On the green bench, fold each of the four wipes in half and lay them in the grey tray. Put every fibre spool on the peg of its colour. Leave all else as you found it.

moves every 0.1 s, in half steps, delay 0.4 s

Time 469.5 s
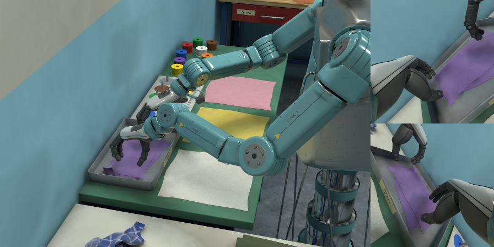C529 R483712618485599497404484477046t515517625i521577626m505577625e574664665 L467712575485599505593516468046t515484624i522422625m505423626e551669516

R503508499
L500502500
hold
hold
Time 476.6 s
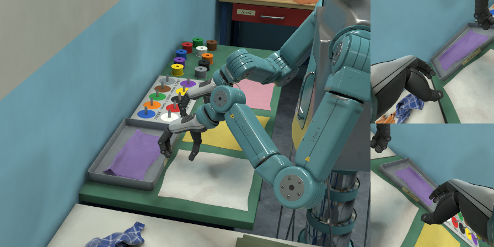C529 R514694605491600503403491523046t515516625i521577626m505577625e582674654 L503694556491600502597509477047t515484624i522422625m505423626e569675493

R532542489498498495500 L533542491498500495500
R532542489498498495500 L532542493500500496500
R532542489498500495500e522508504 L533542491500500496500
R531542490498500495500 L531542490498500495500
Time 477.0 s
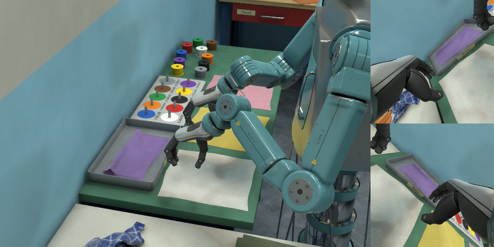C529 R519701603494600502403494523046t515516625i521577626m505577625e586676654 L508701555494600502597506477047t515484624i522422625m505423626e573676491

R528542491 L530544492498500495500
R523546493499500497500 L525546494
R518546495499500497500 L517544497
R511538496 L510538498501500498500
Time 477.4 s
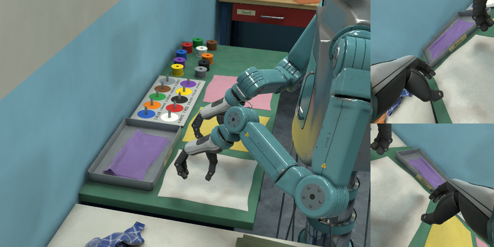C529 R526710600498600500403498522046t515516625i521577626m505577625e591678654 L515710553497600501597503477047t515484624i522422625m505423626e580677488

R505526498 L504528500
R501514498 L500514500
hold
R500500500
